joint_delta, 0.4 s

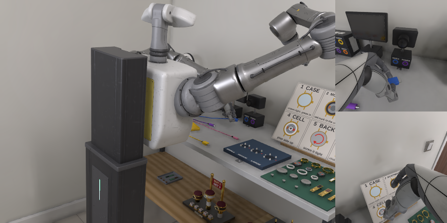R joints 120 73 -90 105 -102 72 -62, 645 -177 396, 41 41 -81, 71 -70 0, 22, tips 15 24 122, 17 77 124, 7 47 80, -11 44 71. L joints 79 56 -86 114 -146 63 -43, 643 108 49, 30 -49 -82, -85 -52 0, 5, tips 17 -36 122, 19 -66 123, 7 -49 68, -11 -47 60. Torso joints 634. Base. Camera -719 -1003 655, 60 73 -32, 78 -62 6

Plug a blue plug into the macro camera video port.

R500500500500500500500501t500499500m499500499r500500500 L495431526478507685617495t504465481i507532477m500500501r500500500 B500500500
